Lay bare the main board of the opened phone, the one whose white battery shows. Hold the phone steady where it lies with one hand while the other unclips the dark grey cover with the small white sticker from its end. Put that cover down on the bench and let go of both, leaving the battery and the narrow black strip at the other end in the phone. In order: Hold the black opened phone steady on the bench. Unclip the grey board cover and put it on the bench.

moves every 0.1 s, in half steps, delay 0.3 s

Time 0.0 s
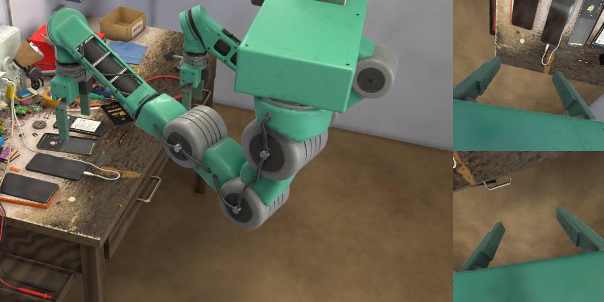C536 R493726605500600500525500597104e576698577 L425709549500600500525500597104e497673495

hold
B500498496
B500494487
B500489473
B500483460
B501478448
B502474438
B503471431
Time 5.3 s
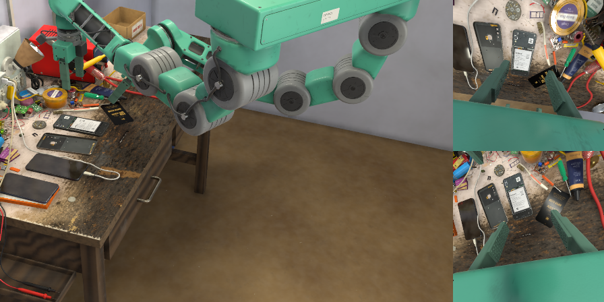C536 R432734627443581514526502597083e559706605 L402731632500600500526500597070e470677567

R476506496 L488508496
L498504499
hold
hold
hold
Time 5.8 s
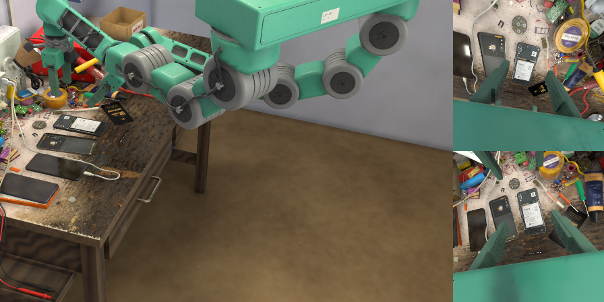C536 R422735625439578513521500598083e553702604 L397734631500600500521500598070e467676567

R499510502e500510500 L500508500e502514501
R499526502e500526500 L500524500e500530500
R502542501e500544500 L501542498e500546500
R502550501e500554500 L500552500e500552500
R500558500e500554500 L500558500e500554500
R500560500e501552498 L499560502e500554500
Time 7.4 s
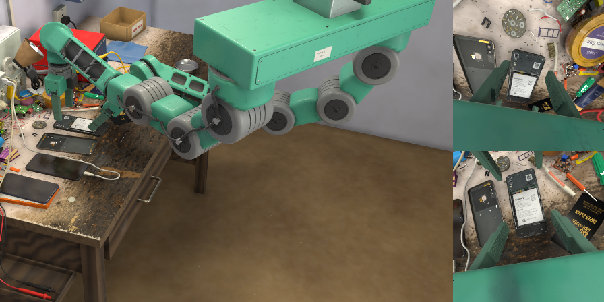C536 R422756625438578513521500598083e553724604 L397755630500600500521500598070e467699567

R499522497 L499508497
R499524497 L499510497
R501522498 L501510498
R500516500500500500479 L500510500
R500508500 L498512499
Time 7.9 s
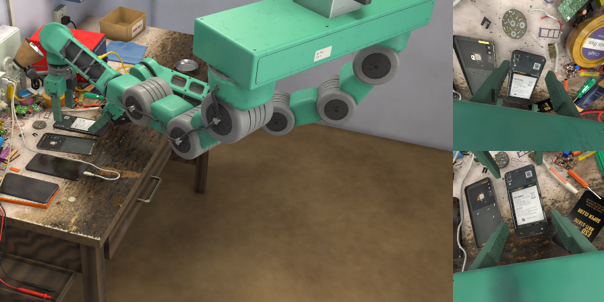C536 R422759625439578513521500598083e553725604 L397756630500600500521500598070e467699567

L498512499
R500502500 L500510500
L500510500
L500510500
R500502500 L500508500
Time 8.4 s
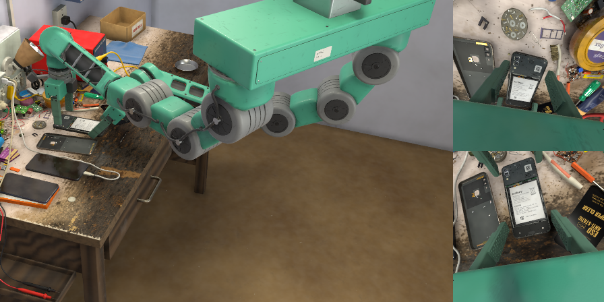C536 R422762625438578513521500598080e554725604 L397759630500600500521500598070e467700567

R503508499 L500506500
R504514501 L500506500
hold
hold
R506516499
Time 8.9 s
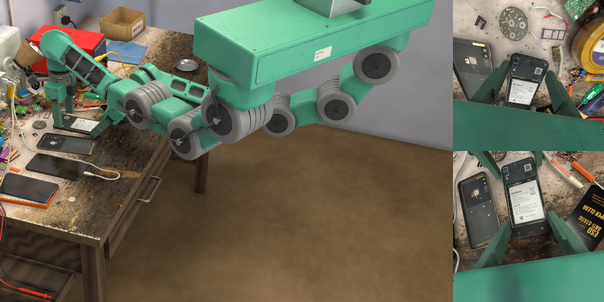C536 R422762625438578513521500598072e554725604 L396761630500600500521500598070e467701567

hold
hold
hold
L504502498
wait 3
L502502501
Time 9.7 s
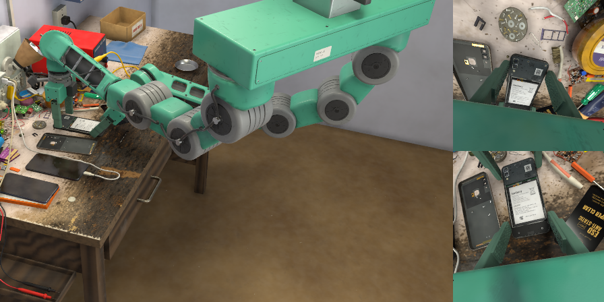C536 R422762625438577514521500598072e554726604 L397762630500600500521500598070e467702567

L502504501
L503506499
L503506499
L504508498
L505510496
L509522494498500499500
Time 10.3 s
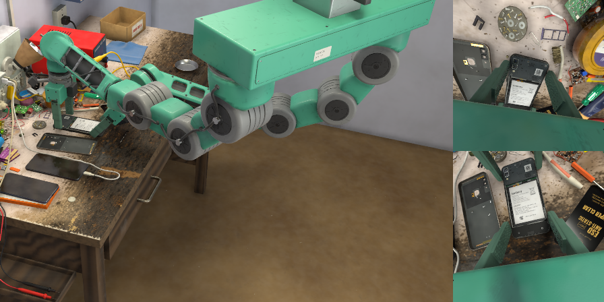C536 R422762625438577514521500598072e554726604 L397762630500600500521500598070e467702567

L511534491498500496500
L516544487496500495500
L519554484
L520556485496500495500
hold
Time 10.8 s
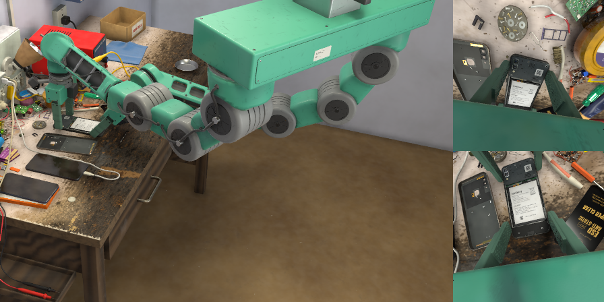C536 R422762625438577514521500598072e555726604 L397763630500600500521500598070e468703567

hold
L521558483
L521560483495500494495
L522562481
L522562481495500494495
hold
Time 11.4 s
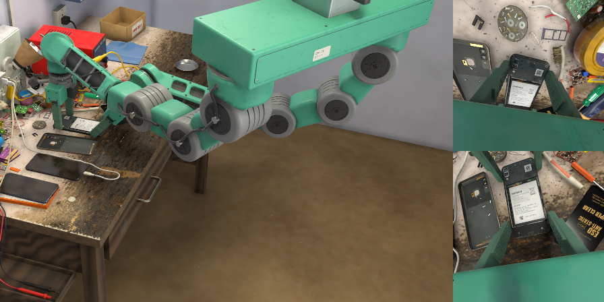C536 R422762625438577513521500598072e555726604 L397763630500600500521500598070e468703566

hold
hold
hold
hold
hold
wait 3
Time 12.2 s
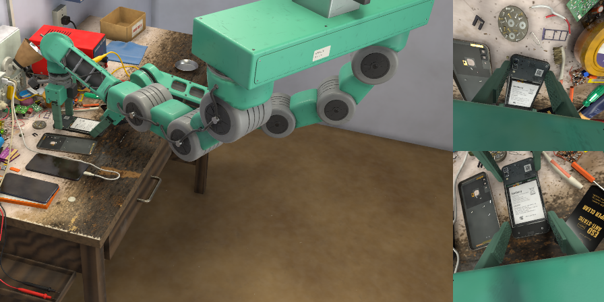C536 R422762625438577513521500598072e555726604 L397763630500600500521500598067e468703566

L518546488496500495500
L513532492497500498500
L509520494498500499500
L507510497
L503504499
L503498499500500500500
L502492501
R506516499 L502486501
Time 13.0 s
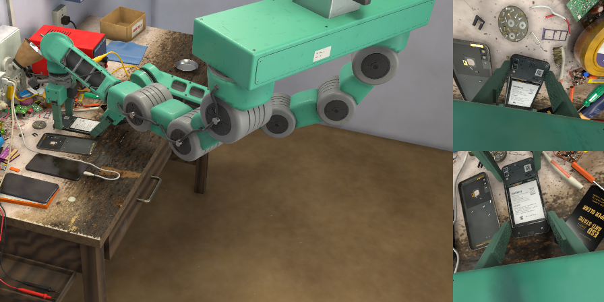C536 R422762625438577513521500598072e554726604 L397763630500600500521500598066e467702567

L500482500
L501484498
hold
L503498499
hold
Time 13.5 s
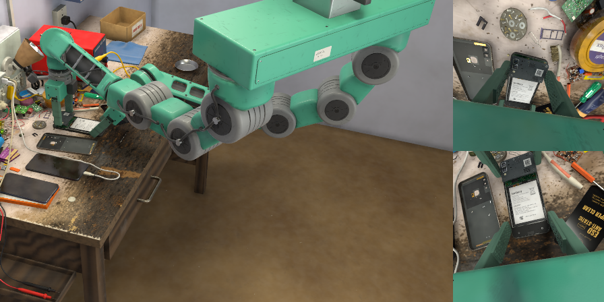C536 R422762625438577514521500598072e554726604 L396759630500600500521500598067e467701567

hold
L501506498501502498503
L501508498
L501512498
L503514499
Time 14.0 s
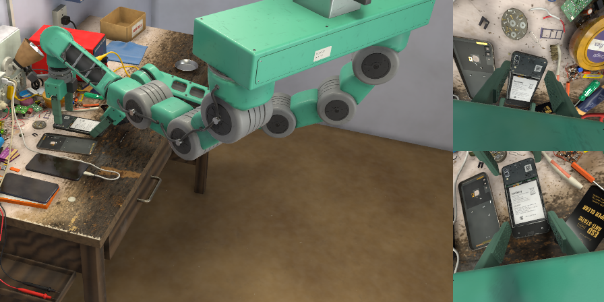C536 R422762625438577514521500598072e554726604 L397759630500600500522500598067e467701567

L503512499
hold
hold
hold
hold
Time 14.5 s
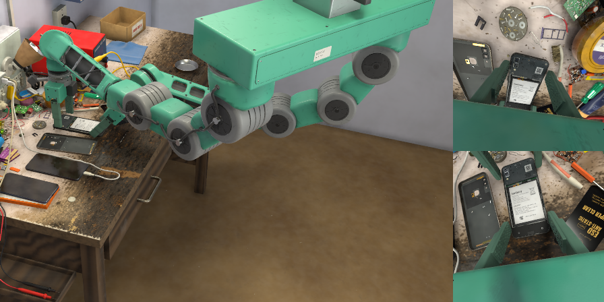C536 R422762625438577514521500598072e554726604 L397761630500600500522500598070e467702567

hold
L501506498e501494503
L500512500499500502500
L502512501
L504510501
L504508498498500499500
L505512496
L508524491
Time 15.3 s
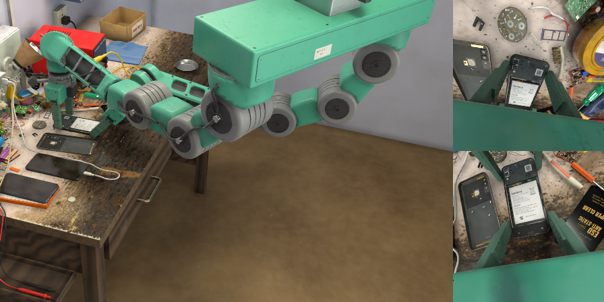C536 R422762625438577514521500598072e555725604 L397763630500600500522500598070e467702567

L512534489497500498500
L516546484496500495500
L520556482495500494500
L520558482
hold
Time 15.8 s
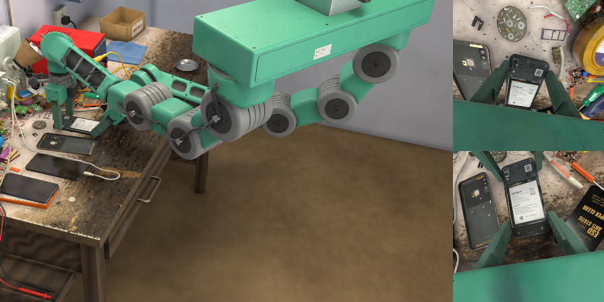C536 R422762625438577513521500598072e555725604 L397763630500600500522500598069e468702567

hold
L520558482496500495495
hold
hold
hold
L521558483
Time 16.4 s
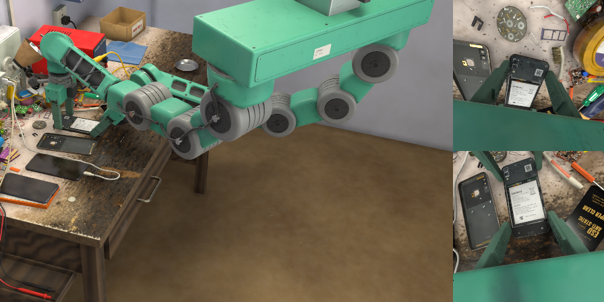C536 R422762625438577514521500598072e555725604 L396763630500600500522500598069e468703566

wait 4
L521558483
hold
hold
L516544487
L513532492497500498500
L509520494
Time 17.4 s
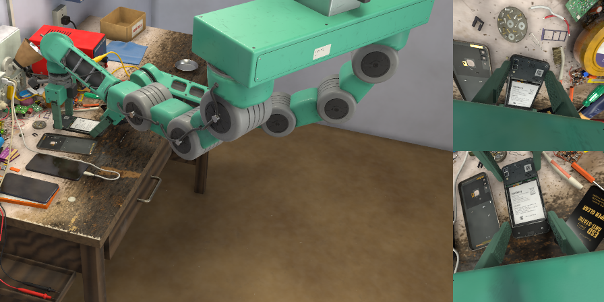C536 R422762625438577513521500598072e555725604 L396763630500600500522500598067e468703566

L505512496498500499500
L504506498
L503500499
L503494499500500500500
L503488499
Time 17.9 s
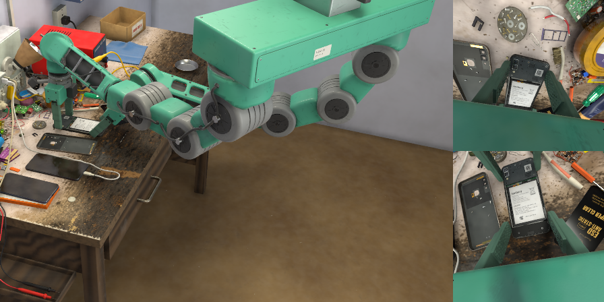C536 R422762625438577513521500598072e554725604 L396763630500600500522500598066e467702567

L501484498
L501482498
hold
hold
L503502499
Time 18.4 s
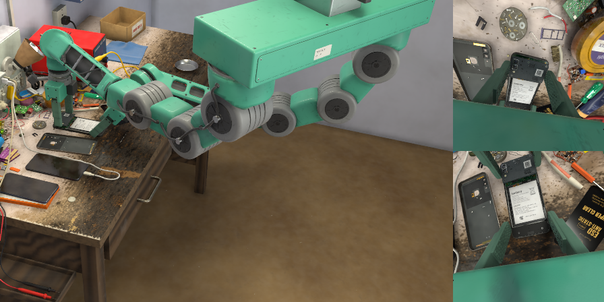C536 R422762625438577513521500598072e554725604 L396759630500600500522500598066e467701567

hold
L502500497
L507492483500502500500
R506514499 L509484465500504500500
L520482439500506500500
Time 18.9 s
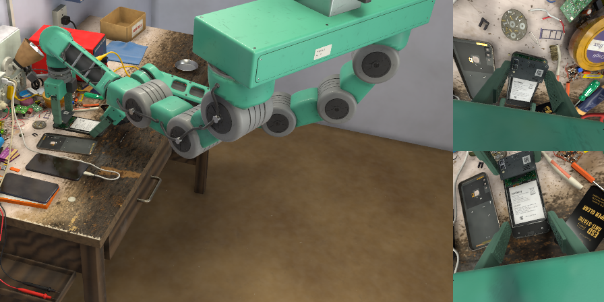C536 R422762625438577513521500598072e554725604 L396758630500600500522500598066e467701567

L532484418498508499500
L540490406498508499500
L542494407498508499500
L545498407498508499500
R506512499 L545498407498508499500
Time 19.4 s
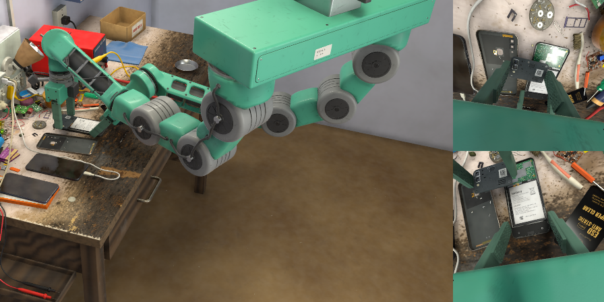C536 R422762625438577513521500598072e554725604 L402754614499600500527500596066e475710556

L546500408499508497500
L545502410499508497500
L548506409498508499500
Re500504500 L548508409498508499500e563504447
L551510409497510498500e564510449
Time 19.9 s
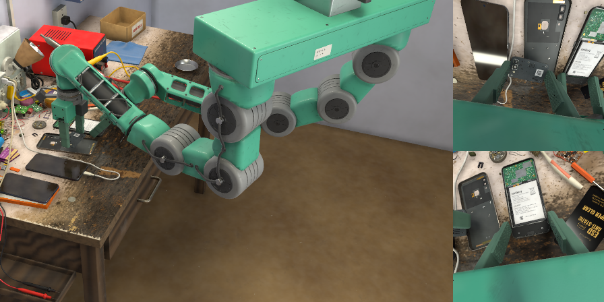C536 R422762625438577514521500598072e554725604 L414753590499600501534499594066e490717540

R506510499 L550510410498510499500e562520453
Re500500500 L551514411498508499500e564528457
L550516413499508497500
L547522421499508497500
R503510499 L543530430498506499500
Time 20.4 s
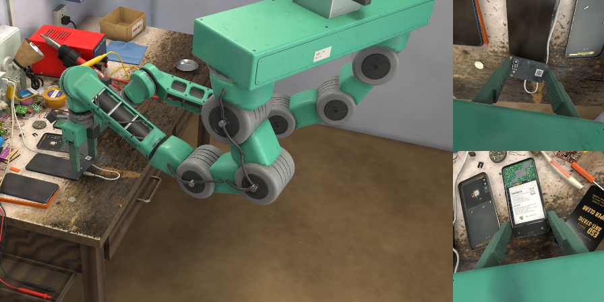C536 R422762625438577514521500598072e554726604 L426755567499600501542500591066e507722527

L531532451498504499500
R503508499 L520530470498504499500
L507522486
L503516495
L500510500498500499500
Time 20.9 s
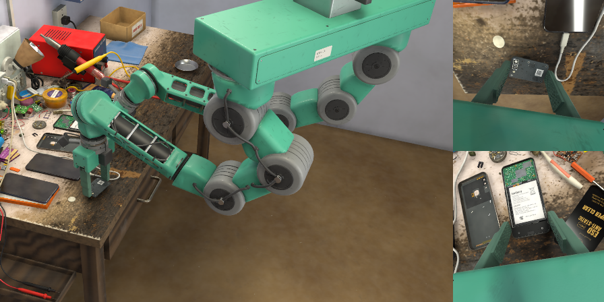C536 R422762625438577514521500598072e554725604 L435762551500600500546500589066e520726520

L500506500
hold
hold
R500500500500500500500
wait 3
R501502498500500500510 L500502500500500500510
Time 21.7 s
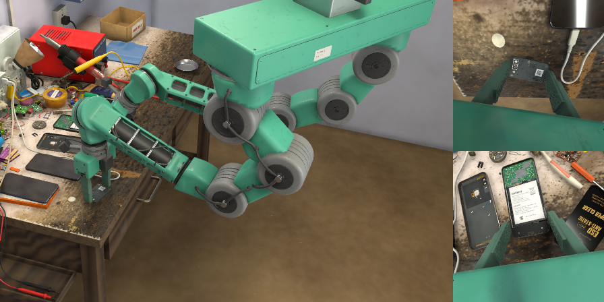C536 R422762625438577514521500598072e554725604 L435764551500600500547500588066e521727520

R501504498498500499509
R503506499 L501502498
hold
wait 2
R502508504
L501502503
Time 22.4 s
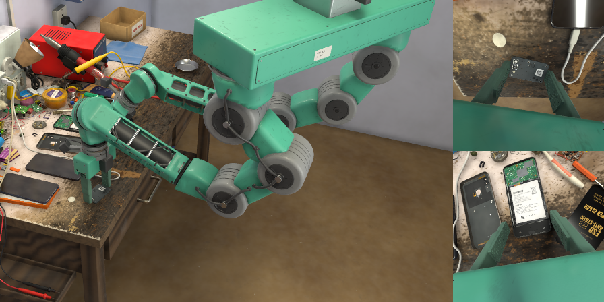C536 R422762624438577513521500598080e554725604 L435764550500600500547500588071e521727520

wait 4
R502502504 L501496503
R502488504 L499482504
R505466503499500497524 L495464504500500500528
R506440502 L488444504
R508428498 L477436506e467478513
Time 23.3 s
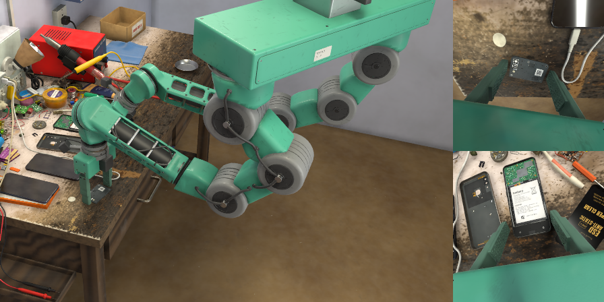C536 R422761624438578513521500598081e554725604 L435762551500600500547500588076e520726520

R514434497500500500500e500494500 L470440511e458480515
R517442497e504496501 L469452513e474490509
R517460500e503500499 L474466509e470476511
R513472499 L481478506
R506488499 L489490502
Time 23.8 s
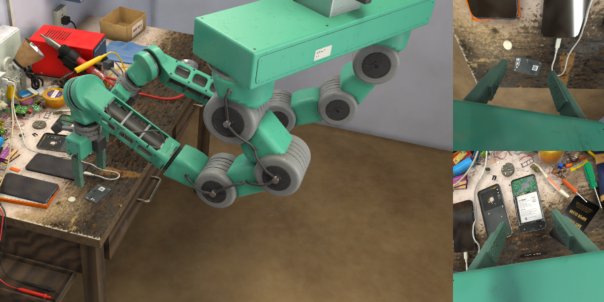C536 R425745624438578513521500598094e554723604 L430748553500600500547500588085e512721523

hold
hold
hold
hold
hold
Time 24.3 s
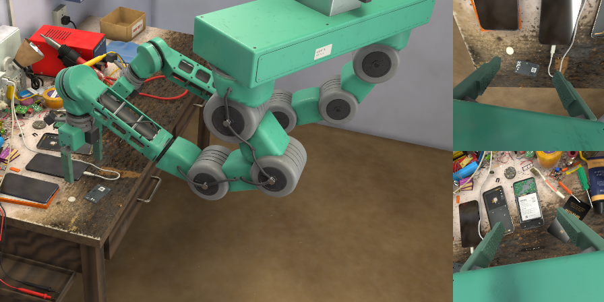C536 R427742624439578513521500598104e554723604 L427745553500600500547500588104e509718524

L499500502
hold
L499500502
hold
hold
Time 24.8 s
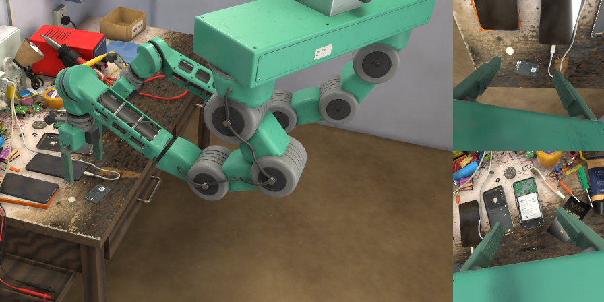C536 R427742624439578513521500598104e554723604 L427745554500600500547500588104e509718524

hold
hold
hold
hold
hold
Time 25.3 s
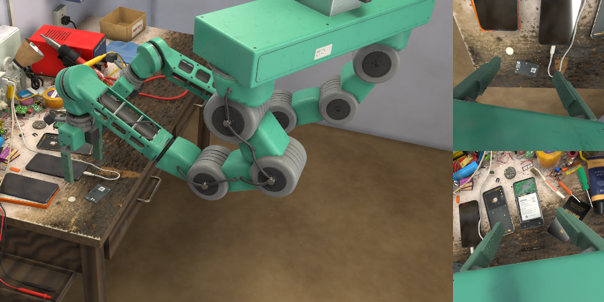C536 R427742624439578513521500598104e554723604 L427745554500600500547500588104e509718524

done
